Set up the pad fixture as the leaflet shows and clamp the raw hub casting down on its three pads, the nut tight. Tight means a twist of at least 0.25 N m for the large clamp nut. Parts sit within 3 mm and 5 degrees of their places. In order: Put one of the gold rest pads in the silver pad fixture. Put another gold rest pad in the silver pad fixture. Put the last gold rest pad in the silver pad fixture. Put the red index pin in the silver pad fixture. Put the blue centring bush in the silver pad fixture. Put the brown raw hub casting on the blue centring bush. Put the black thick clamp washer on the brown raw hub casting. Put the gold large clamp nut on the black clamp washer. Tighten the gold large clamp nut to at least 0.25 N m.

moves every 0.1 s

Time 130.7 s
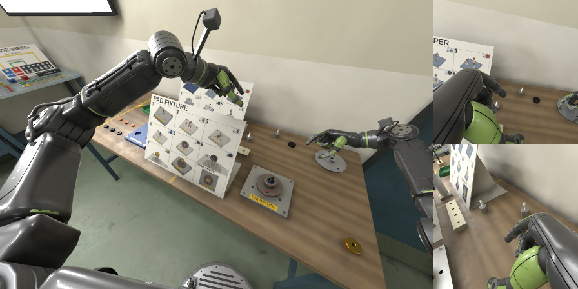C544 R601604351429568485479500598040t515509624i515584625m507544574r490540566l479539560e616582265 L517549352572568487483500402040t515491624i515415625m506457574r490460566l478461559e413552315 E510544

hold
hold
hold
hold
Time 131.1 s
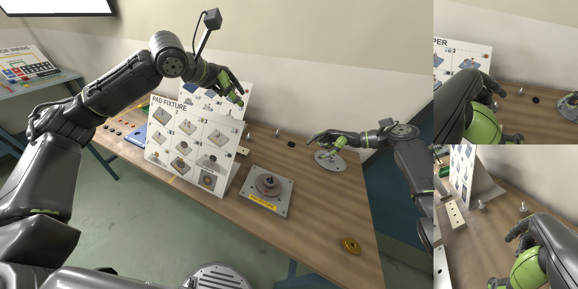C544 R600604351428568485479500598040t515509624i515584625m507544574r490540566l479539560e615582265 L517549352572568487483500402040t515491624i515415625m506457574r490460566l478461559e412552315 E510544

hold
hold
E487502
E461506
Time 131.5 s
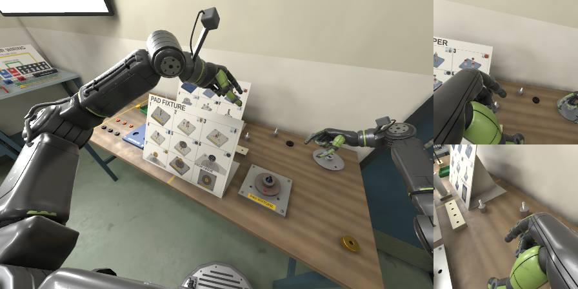C544 R599604352429568484478500598040t515509624i515584625m507544574r490540566l479539560e615582266 L516549352572568488484500401040t515491624i515415625m506457574r490460566l478461559e411552314 E509544

E427511
E396515
E377518
E373519
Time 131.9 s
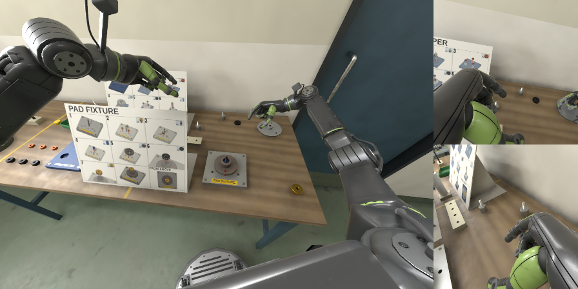C548 R535603384443568454438500578040t515509624i515584625m507544574r490540566l479539560e587581314 L460548348570568521529500404040t515491624i515415625m506457574r490460566l478461559e383550267 E483548

E385517
E412513
E447508
hold
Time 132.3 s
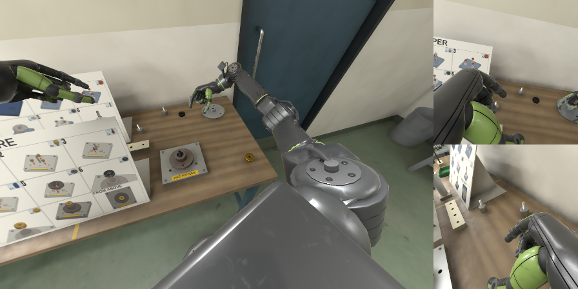C551 R477602387463568437414500551040t515509624i515584625m507544574r490540566l479539560e551580340 L420547327558568545561500421040t515491624i515415625m506457574r490460566l478461559e377549224 E462551

hold
hold
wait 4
Rt500497500i500504500
Rt500490501i500511501
